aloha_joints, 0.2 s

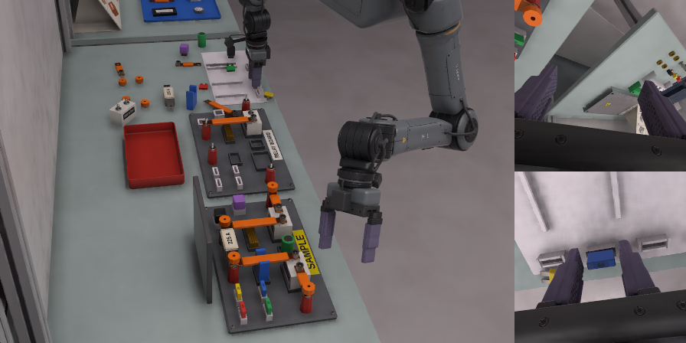R joints 36 87 -130 115 3 -28 -73, 29 -445 33, 0 0 -100, -29 -96 0, 43. L joints -19 15 20 126 18 -89 -17, 363 505 237, 31 41 -86, -26 90 34, 94. Torso joints 628. Base. Camera 970 1166 1098, -41 -68 -61, -87 49 5
[-0.324, 0.267, 0.346, 2.201, 0.316, -1.550, -0.295, 1.00, 0.637, 1.524, -2.263, 2.014, 0.061, -0.481, -1.275, 0.45, 0.628, 0.000, 0.000, 0.000]

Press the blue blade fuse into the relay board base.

[-0.324, 0.267, 0.346, 2.201, 0.316, -1.550, -0.295, 1.00, 0.636, 1.524, -2.264, 2.014, 0.062, -0.481, -1.275, 0.03, 0.628, 0.000, 0.000, 0.000]
